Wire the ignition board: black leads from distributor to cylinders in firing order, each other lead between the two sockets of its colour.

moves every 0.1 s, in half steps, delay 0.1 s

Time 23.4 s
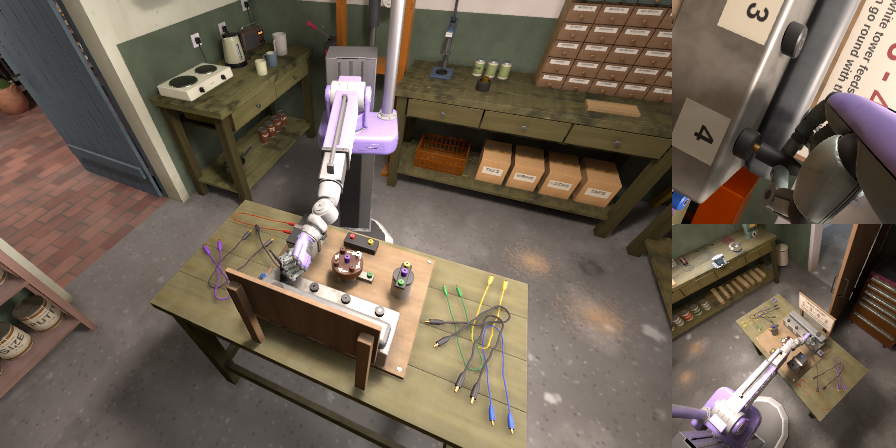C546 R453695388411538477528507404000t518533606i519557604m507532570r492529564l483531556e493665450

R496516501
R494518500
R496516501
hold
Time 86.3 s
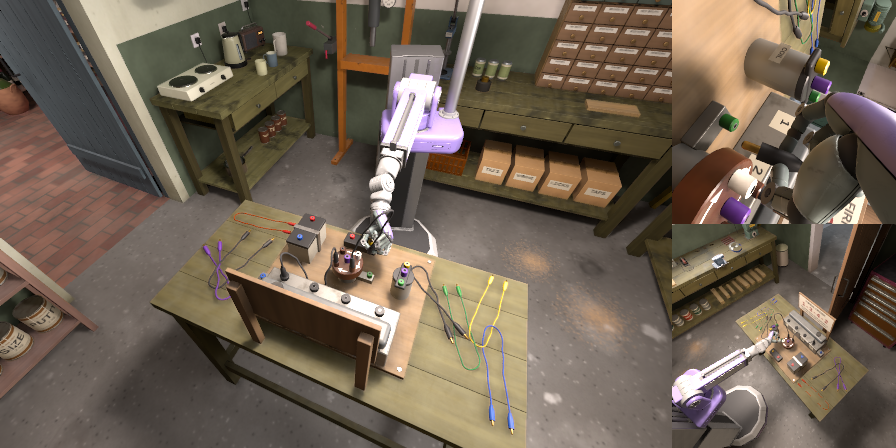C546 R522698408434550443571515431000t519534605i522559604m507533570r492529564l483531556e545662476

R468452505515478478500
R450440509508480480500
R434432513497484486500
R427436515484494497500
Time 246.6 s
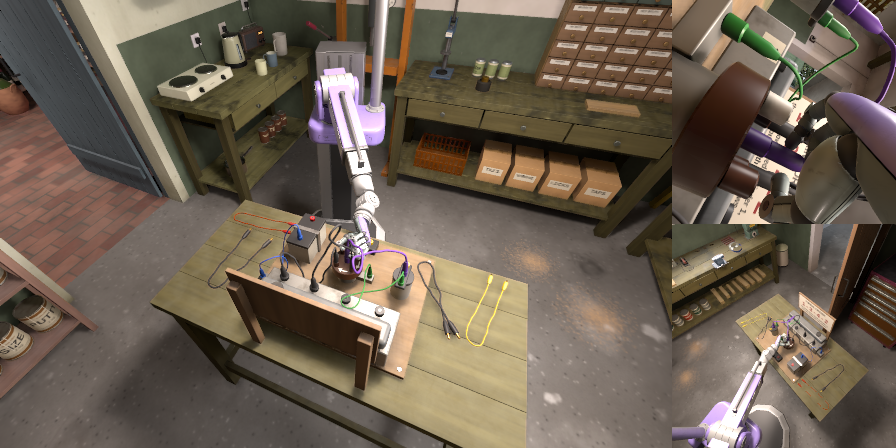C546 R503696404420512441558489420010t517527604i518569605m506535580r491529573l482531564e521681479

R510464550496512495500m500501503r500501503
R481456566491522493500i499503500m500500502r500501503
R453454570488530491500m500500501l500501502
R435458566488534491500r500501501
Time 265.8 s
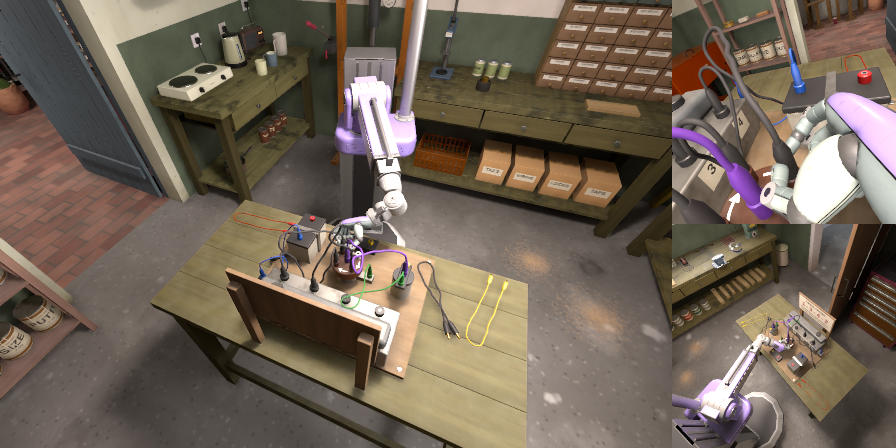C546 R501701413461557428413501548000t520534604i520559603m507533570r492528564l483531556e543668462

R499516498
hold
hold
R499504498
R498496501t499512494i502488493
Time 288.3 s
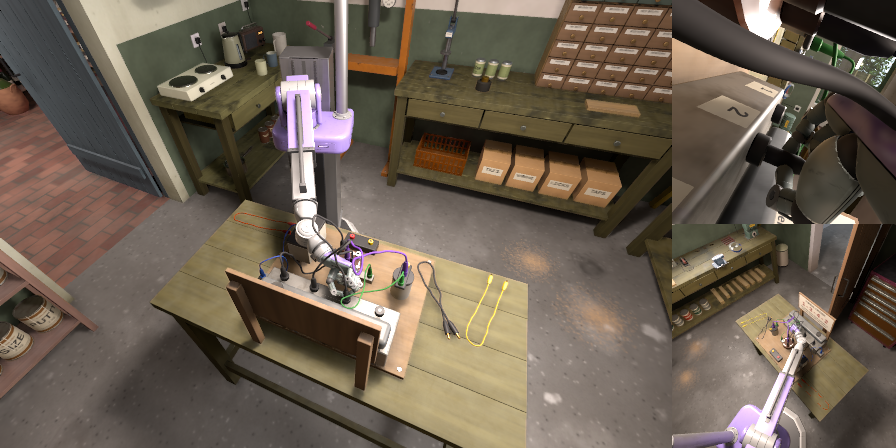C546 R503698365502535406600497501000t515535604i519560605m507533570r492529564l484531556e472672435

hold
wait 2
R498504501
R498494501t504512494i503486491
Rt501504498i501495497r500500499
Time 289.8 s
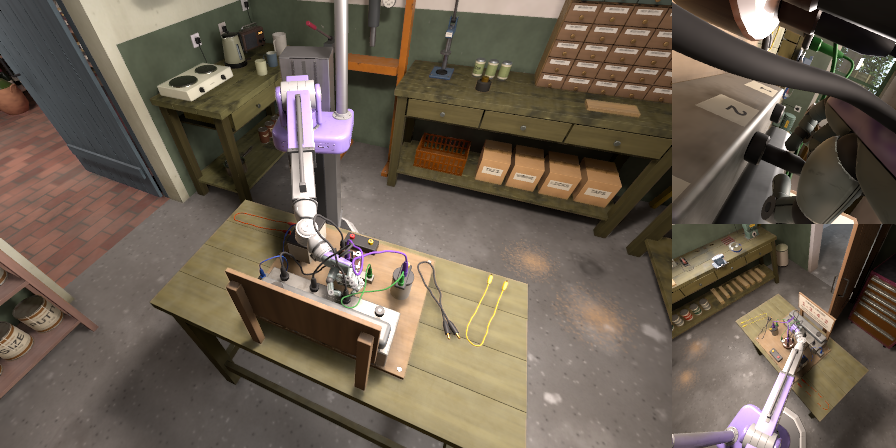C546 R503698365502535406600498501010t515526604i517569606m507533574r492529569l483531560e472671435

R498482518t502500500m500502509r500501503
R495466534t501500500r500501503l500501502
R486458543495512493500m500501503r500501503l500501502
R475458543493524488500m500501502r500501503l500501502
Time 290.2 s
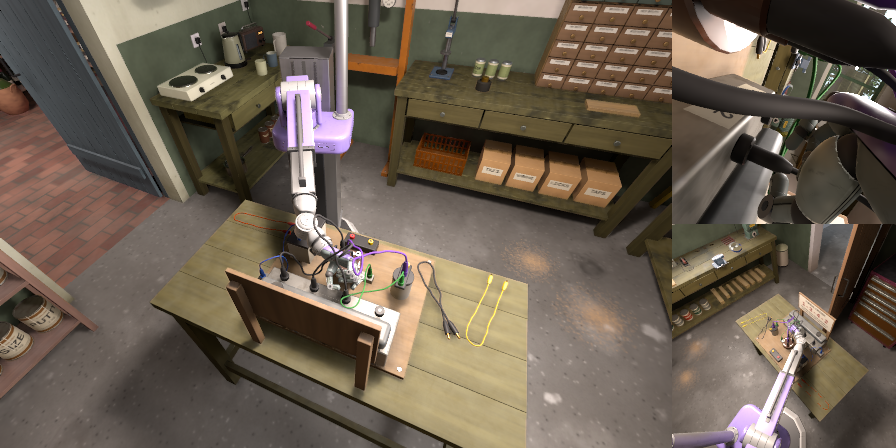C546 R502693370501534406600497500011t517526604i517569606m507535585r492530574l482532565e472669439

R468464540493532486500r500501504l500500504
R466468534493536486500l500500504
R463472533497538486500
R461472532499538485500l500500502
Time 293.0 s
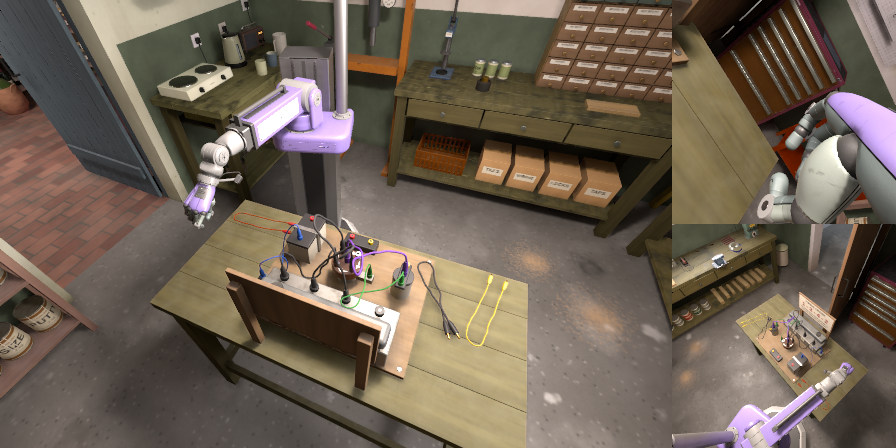C546 R386685430474596493483488402011t517526604i517569606m507536586r492532578l482532571e414639483

R417526569507522472500
R422526567507520474500
R438520557505516479500
R456514542503512484500
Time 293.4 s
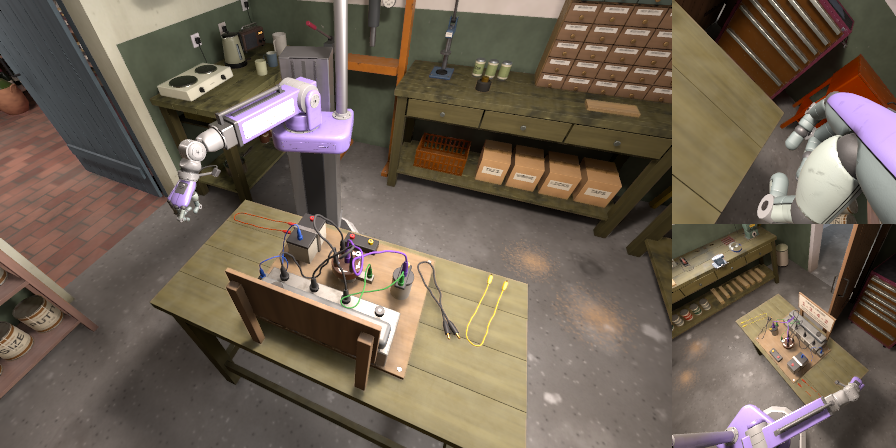C546 R370691445494600499467498406011t517526604i517569606m507536586r492532578l482532571e396641491

R476508522501506491500
hold
hold
hold
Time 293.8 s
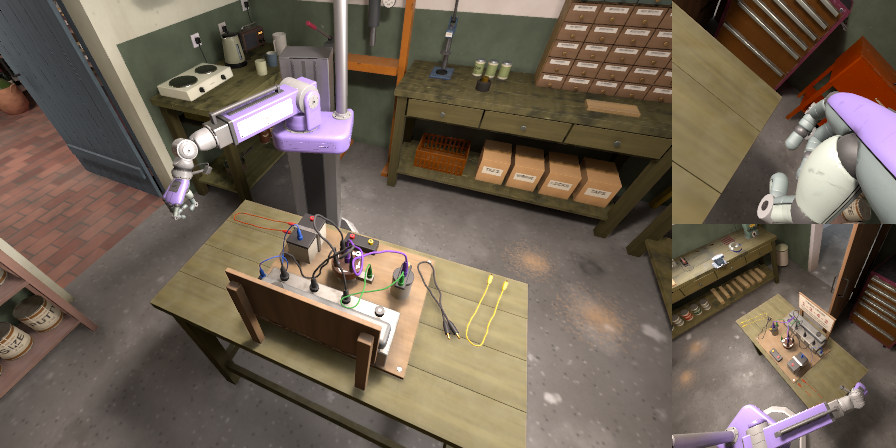C546 R365693449500600500463500407011t517526604i517569606m507536586r492532578l482532571e389642495

hold
hold
R502500499
hold
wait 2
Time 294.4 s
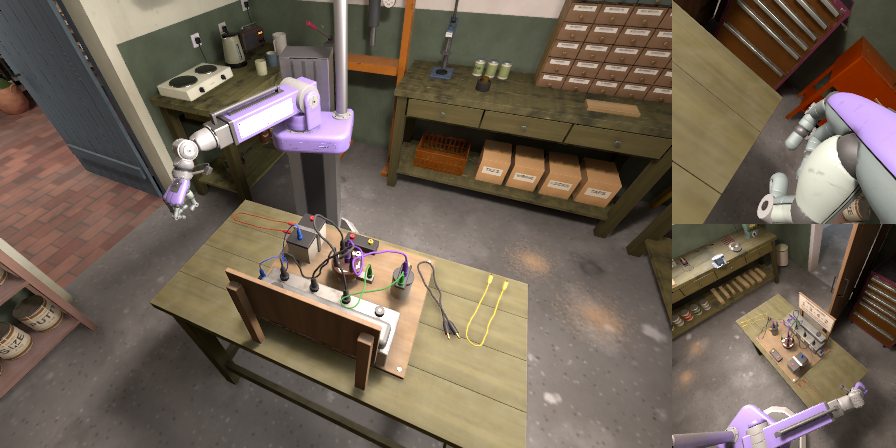C546 R366693449500600500463500407011t517526604i517569606m507536586r492532578l482532571e390642494

B499502500
B497509500
B494519500
B492530500
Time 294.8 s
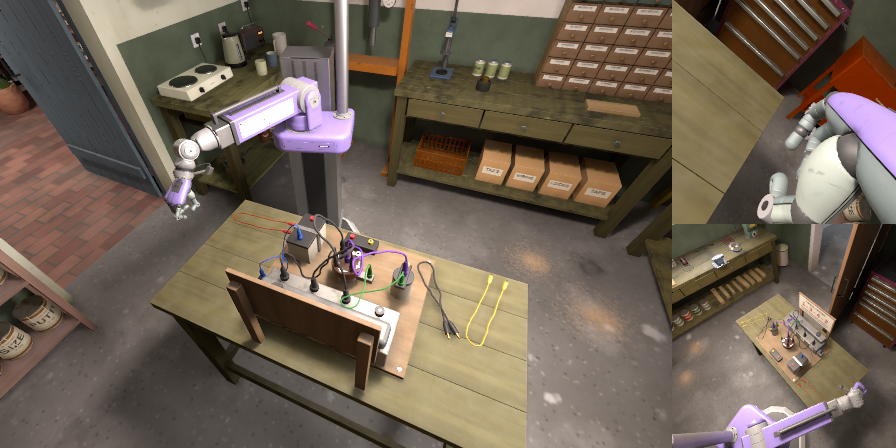C546 R368693449500600500463500407011t517526604i517569606m507536586r492532578l482532571e391642495

B489538500
B486545501
B484552501
B483557500
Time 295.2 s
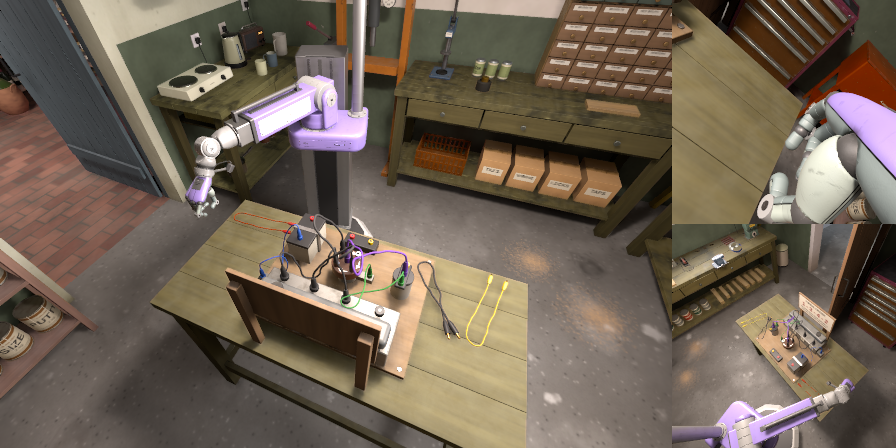C546 R387693452500600500463500407011t517526604i517569606m507536586r492532578l482532571e408642497

B482560500
B481562500
B481563501
B482560501
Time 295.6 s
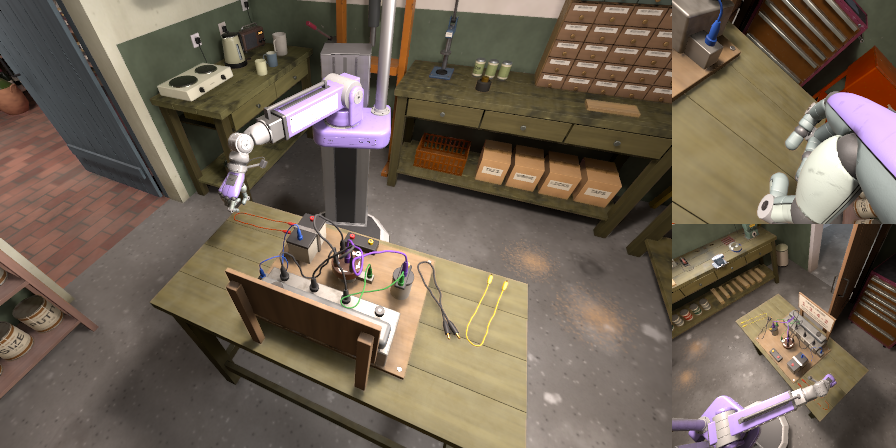C546 R415693457500600500463500407011t517526604i517569606m507536586r492532578l482532571e435642502

B483557500
B485552500
B486546500
B488540500
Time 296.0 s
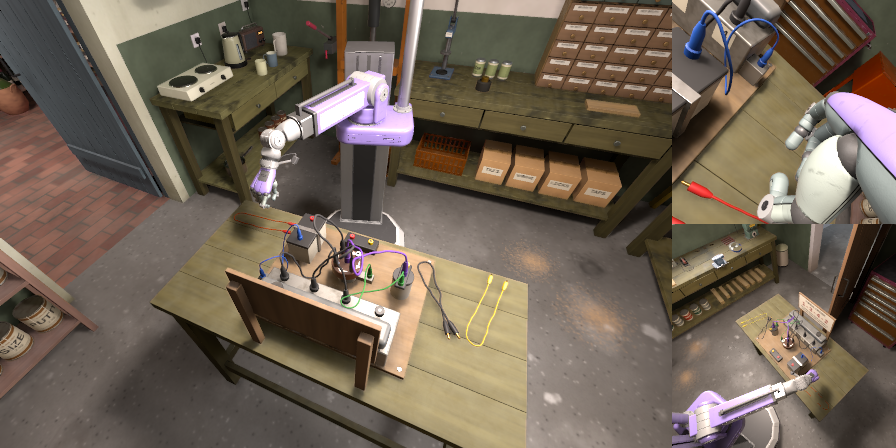C546 R440693460500600500463500407011t517526604i517569606m507536586r492532578l482532571e461642506

B491531500
B494521501
B496511500
hold
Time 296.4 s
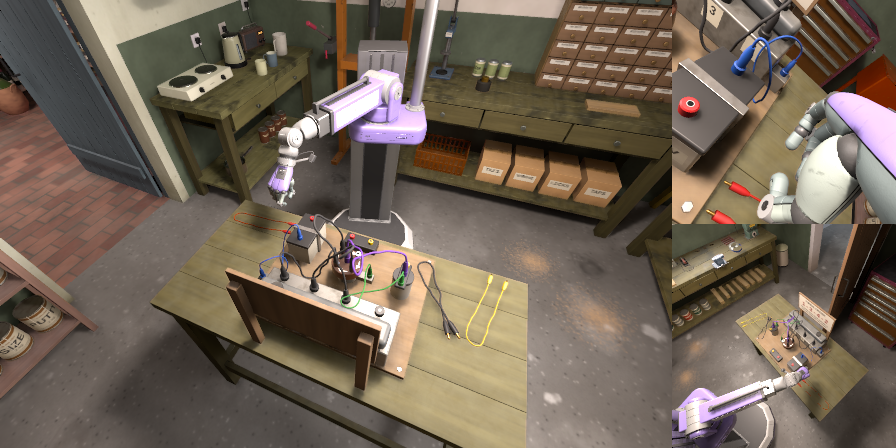C546 R453692462500600500463500407011t517526604i517569606m507536586r492532578l482532571e476642508

hold
hold
hold
hold
R496510506497500492500t500502500
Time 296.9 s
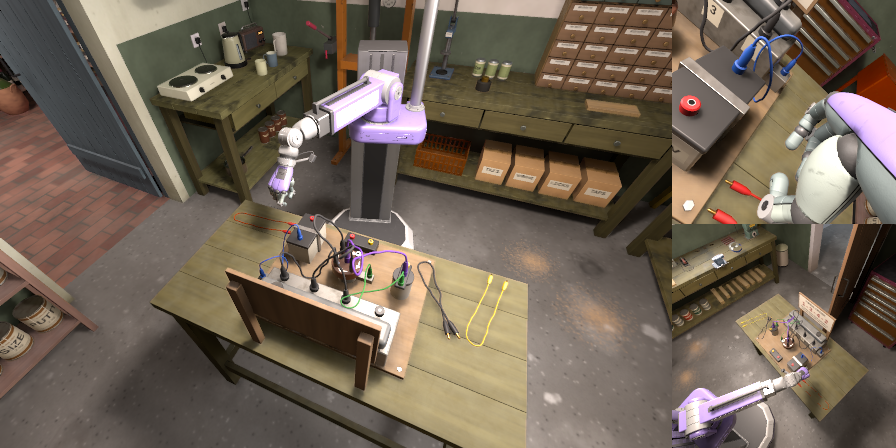C546 R453693463500600500463500407011t517526604i517569606m507536586r492532578l482532571e476642508

R490526512493498486500t501504499i501496498m500500499r500499498l501500499
R478550527490498478500t500501500i500498500m499500500r500500499l501500500
R469570539490500472500t500502499i500497499
R468578541488500468500t501506498i501494498m500499497r500499496l501500498
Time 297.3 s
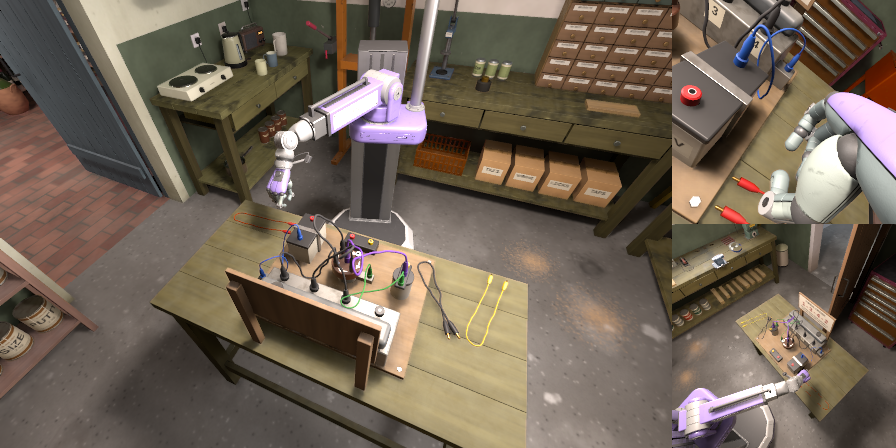C546 R451699465510599496464499407008t517529604i518567605m506536586r492531578l482532570e470648512

R469580539488498466500t500499500i500499500m500500501r499500500l500500501
R475576530488498468500t500498501i500501501
R480574522490500472500i499503501m500501502
R491564510494500483500
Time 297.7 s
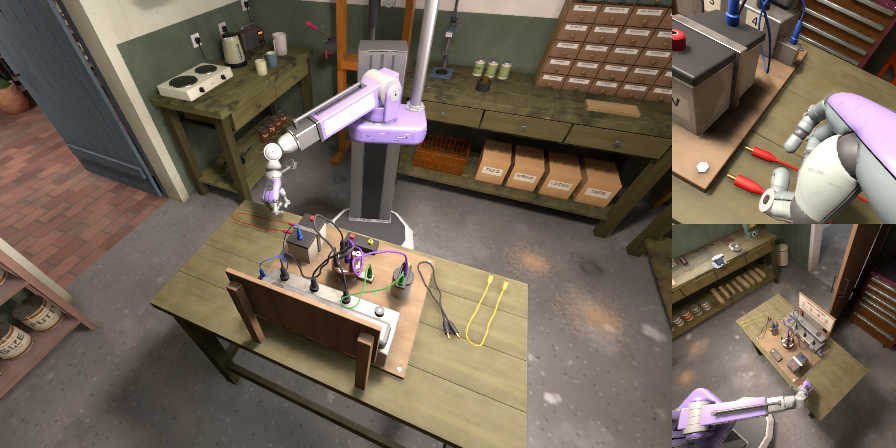C546 R445716473534593487465500406006t518530603i518565605m506536586r491531578l482532570e455665521

R499552503
R501528502
R501508502
hold
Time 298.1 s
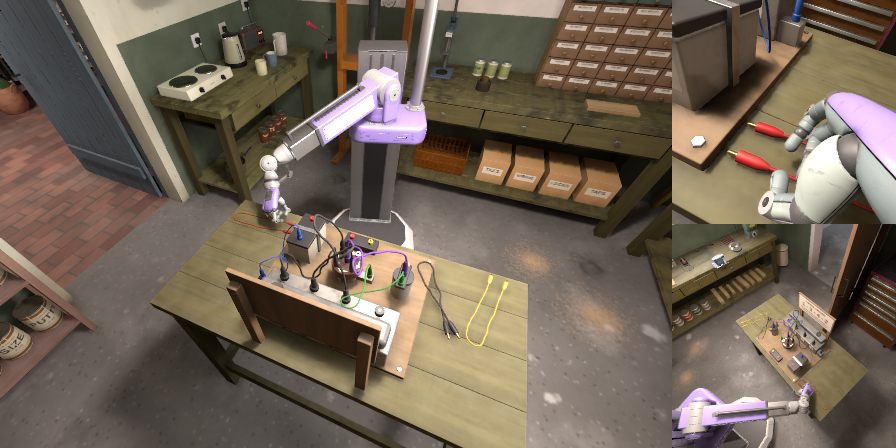C546 R444727474541590484465500406008t518529604i518566605m506536587r491532578l482532571e451676522

hold
R521506492501502504500
R538516486503504508500
R538528488503506508500
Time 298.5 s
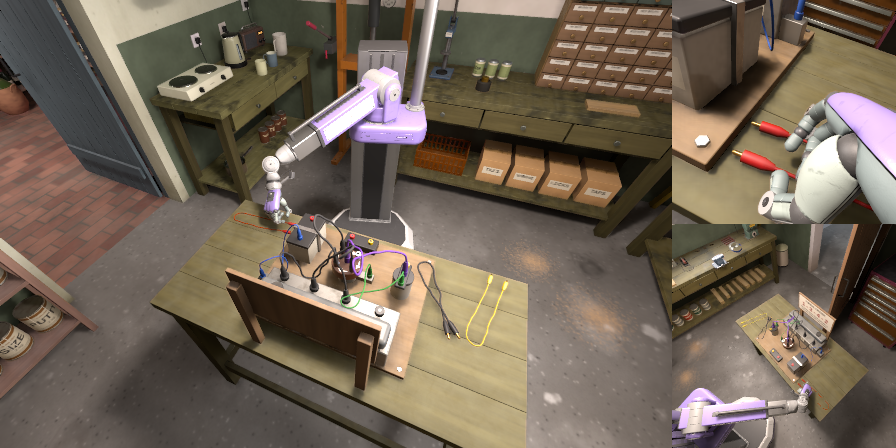C546 R447728473539591485464500407008t518529604i518566605m506536587r491532578l482532571e453676522

R527534492502506506500
R513522495
R504506499501500502500
hold
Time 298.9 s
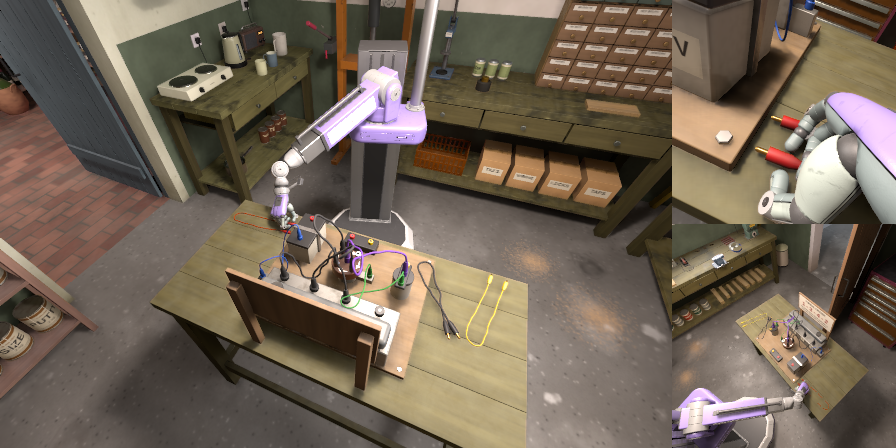C546 R451733471535592484461499408007t518529604i518566604m506536587r491532578l482532571e460680520

Rt500501501i500499501
Rt500505500i501496500
hold
Ri501496500
Ri500496500
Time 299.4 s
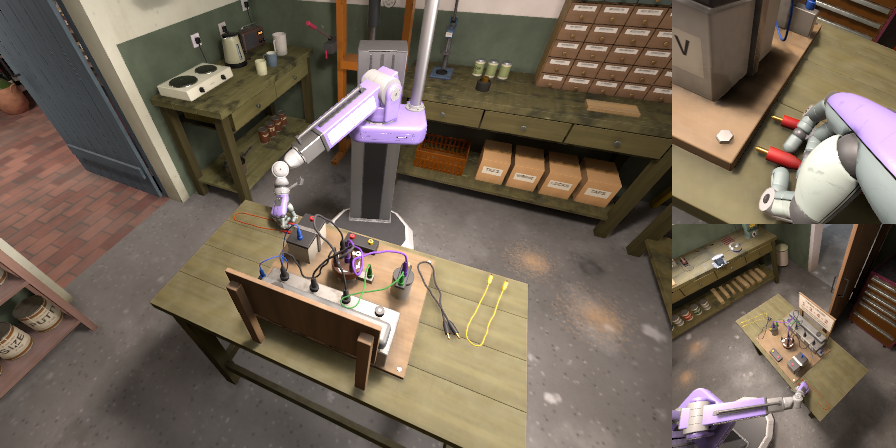C546 R451733471535593485461499408003t518532603i519563604m506536587r491532578l482532571e460680520

Rt499502501i500496500
Rt499502501i500496499
Rt500499500i500499499
Rt500502499i501497498m500499498r500499498l501500499
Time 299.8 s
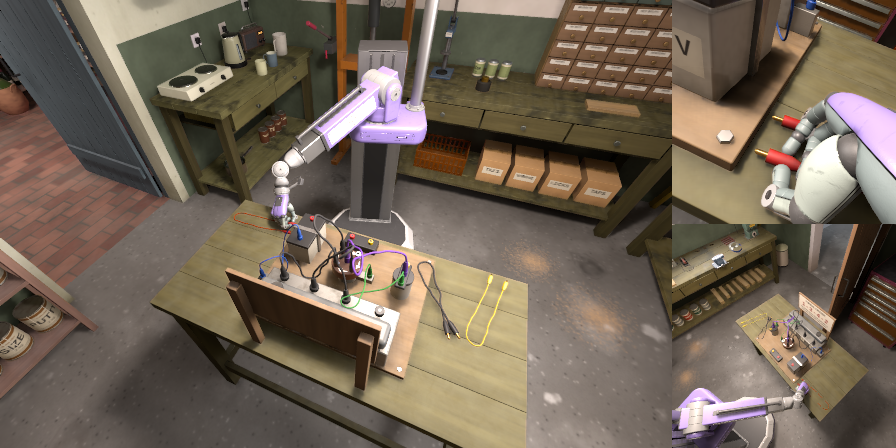C546 R451733471535593485461500408000t518534604i519559604m506536587r491532578l482532571e460680520

Rt500504498i501495497m500498496r501499496l502499496
R500498500t500505498m500498496
R500486500t500506498i501493497m500498496r500499496l502499496
R500472500t500504498i501494497m500498496r500499496l502499496
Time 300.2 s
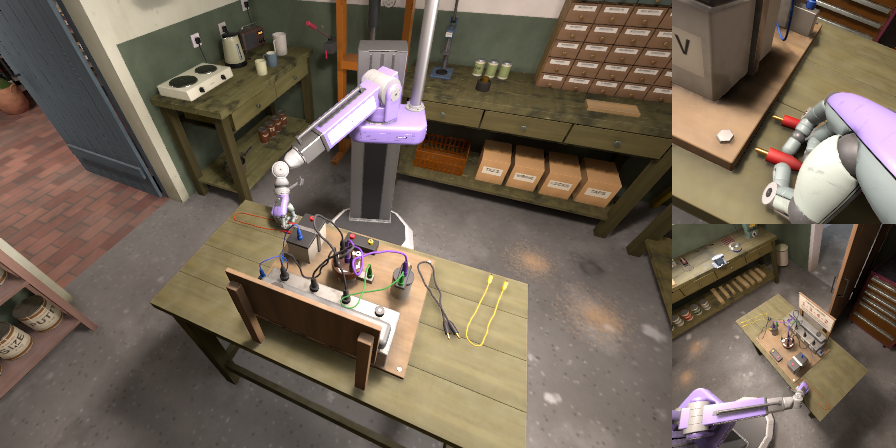C546 R451733471535593485461500408000t518535603i519559604m506535583r492531576l483531567e460680520

R499462503t500502499i501496498m500499496r500499496l501499496
R499462503t499501499m500499496r500499496l501500497
R500478500m500499497r500499496
R500492500i500496498m500500497r500500496l500501499
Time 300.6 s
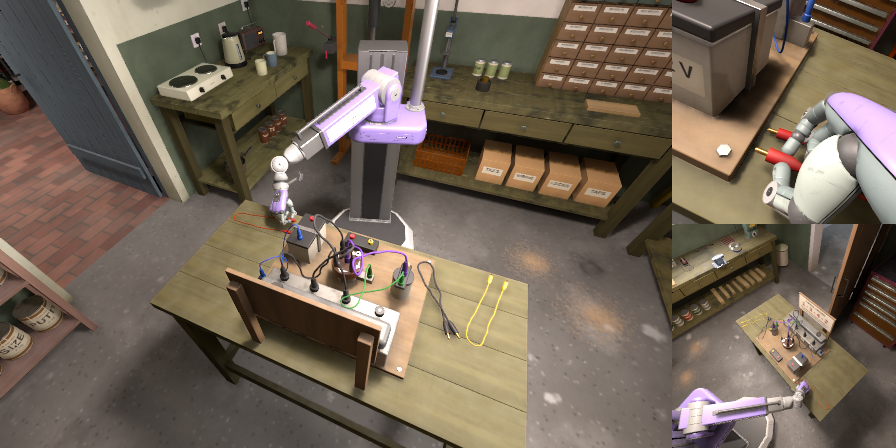C546 R451726472535593485461500408000t518536604i519559604m506533579r492530572l484530562e461674520

Rl500501500
hold
R500496500
R496482499501502502500
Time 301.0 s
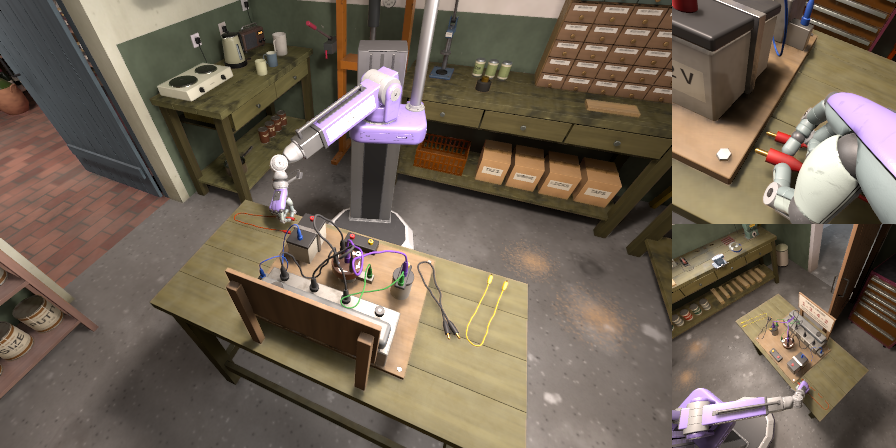C546 R451726472535592485461500408000t518535604i519559604m507533576r492530569l483531561e460673520

R487464500498504507500
R470454500495510517500
R453450500494514525500
R444448499494516530500t500502498m500500501
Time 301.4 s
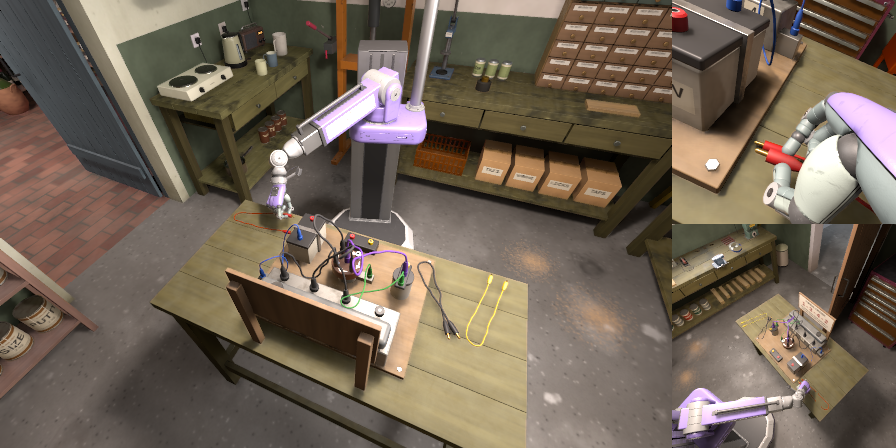C546 R447719471529594482458496409000t518535604i519559604m507533576r492530569l483531561e461668521

R442448498494518530500t500503498i501495498m500500499r500500498
R442450498493518532500m500500498r500500497l501500499
R440448499493518532500t500504498i501494497m500500497r500500496l501500498
R440442499493516534500t500504497i501493496m500500496r500500496l501500498
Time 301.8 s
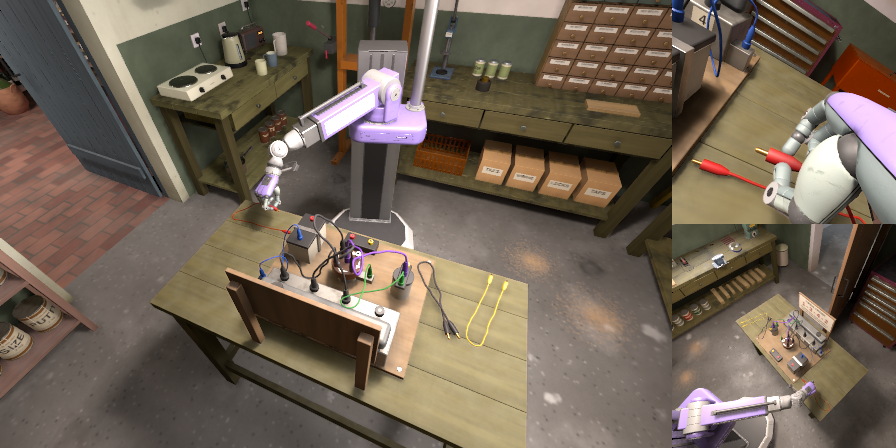C546 R434708471504597476450482416000t518536604i519559605m507533575r492530568l483531560e462661522

R442434498495516534500t500505497r500500496l500500498
R447422500500514534500m500500497
R453412500503510533500
R464406500509508531500
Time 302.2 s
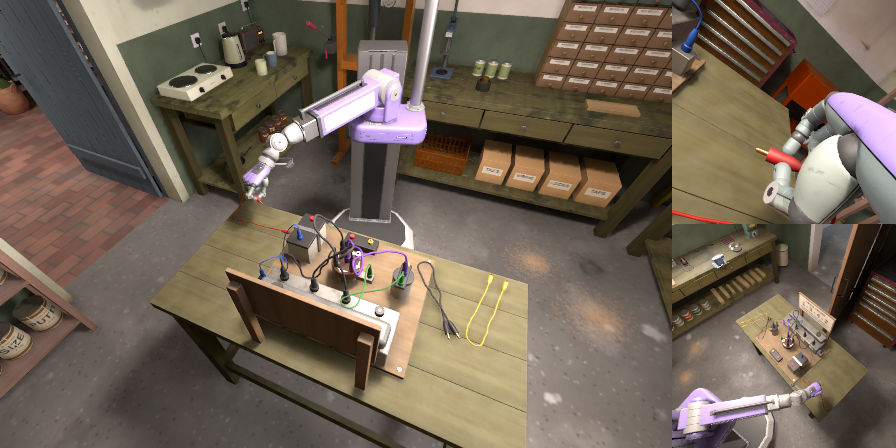C546 R420694470478594475447467422000t518536604i519559604m507533571r492529565l483531557e463653522

R477404500512508527500
R490398502518508525500
R501398502521510522500
R515404499524512519500
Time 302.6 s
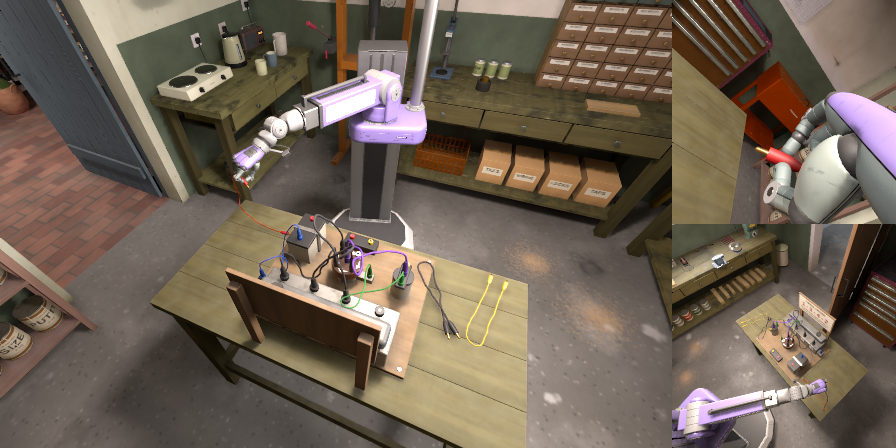C546 R414673471458590485450463422000t518536604i519559604m507533570r492529564l483531557e465638518

R532414495526514518500
R557436488528512518500
R578456480529512515500
R592478473528510513500
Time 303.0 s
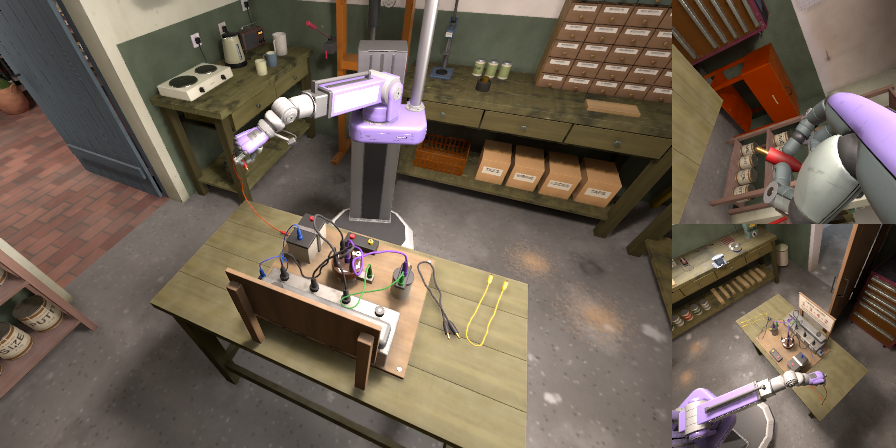C546 R420654470446584506447471420000t518536604i519559604m507533570r492529564l483531557e477623510

R598500471528506511500
R602516469526502507500
R599526468524498506500
R597534469523496504500
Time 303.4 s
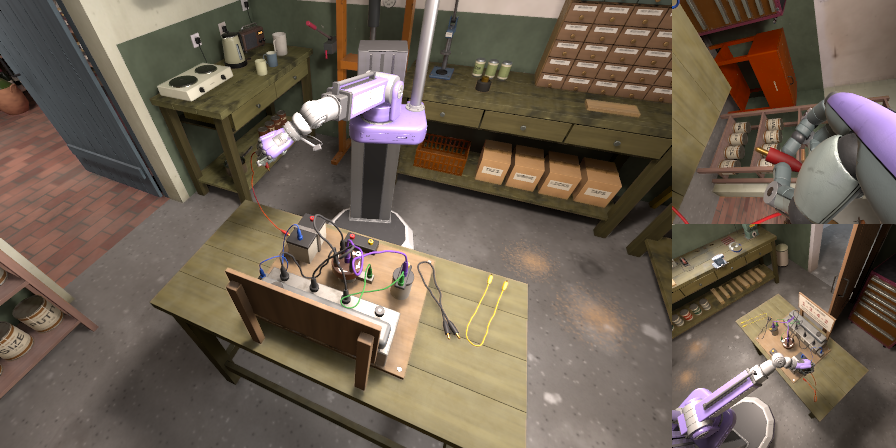C546 R441652465440576525445483418000t518536604i519559604m507533570r492529564l483531557e497621498

R593538470521496505500
R595540468521496505500
R593542468521494505500
R593542468521494505500
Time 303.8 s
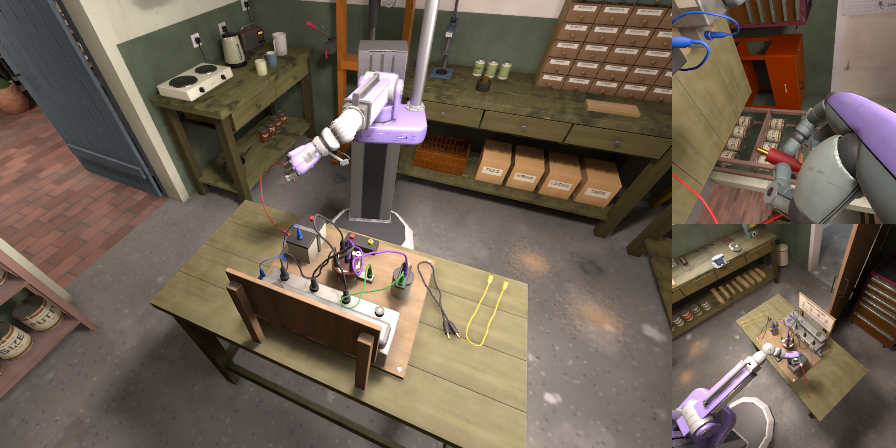C546 R462660458435568535448493415000t518536604i519559604m507533570r492529564l483531557e515628489

R590542471520494508500
R592544471519492510500
R592544471517492511500
R592546471514492514500
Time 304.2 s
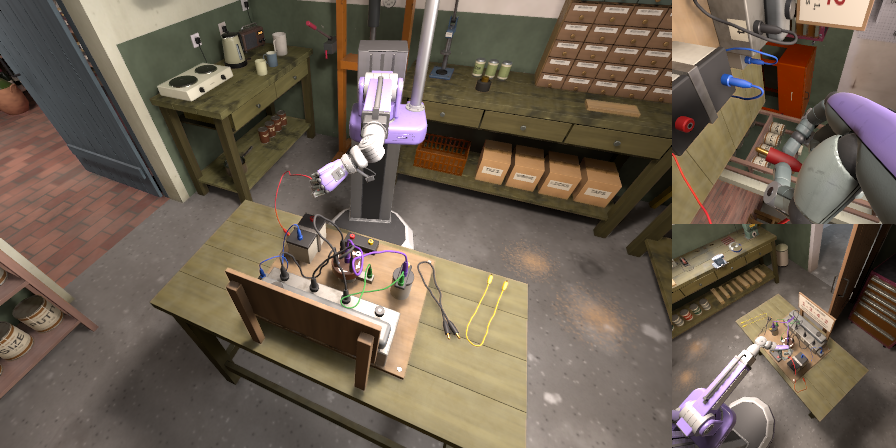C546 R482669451429557540452503412000t518536604i519559604m507533570r492529564l483531557e532637481

R590550471510490516500
R584554474506484517500
R575558477500480517500
R558560483493476515500
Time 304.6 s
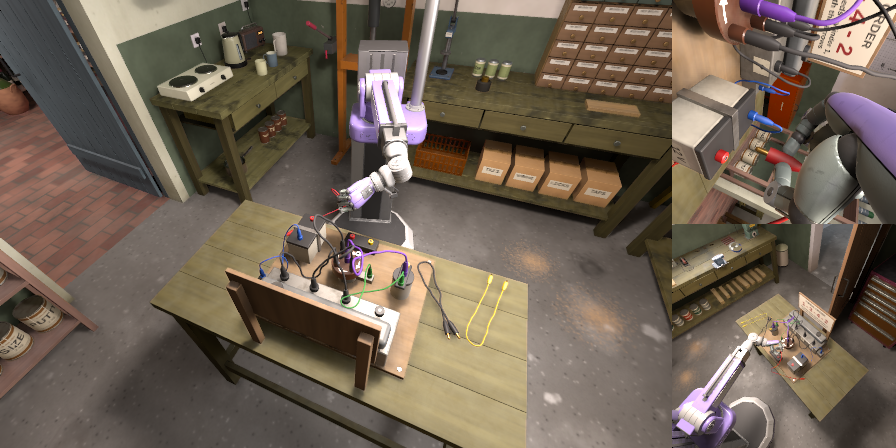C546 R501680445419544538460505409000t518536604i519559604m507533570r492529564l483531557e550651477

R540562487489474510500
R516558496491482505500
R494548502496492501500
R489528504
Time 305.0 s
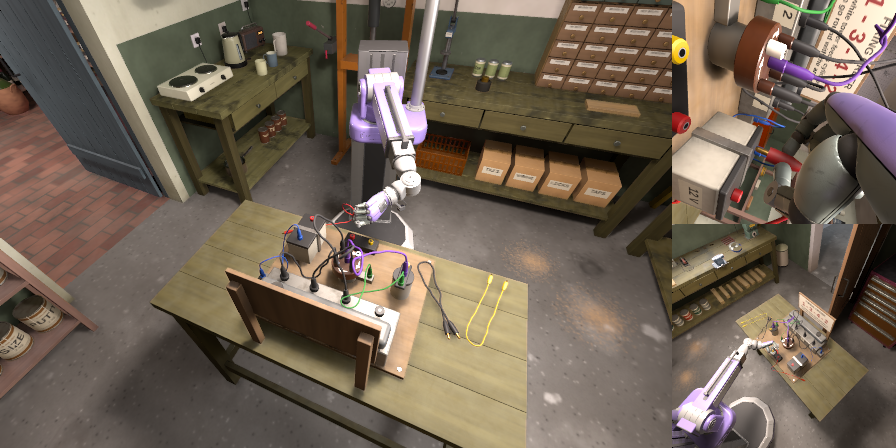C546 R510693441410537522475496403000t518536604i519559604m507533570r492529564l483531557e558666482

Rt500504497i501494497l501500500
Rt500502498i501496498
Rt500501498i501497498m500500503r499500500l501500502
Rm500500504r499500502l501500504
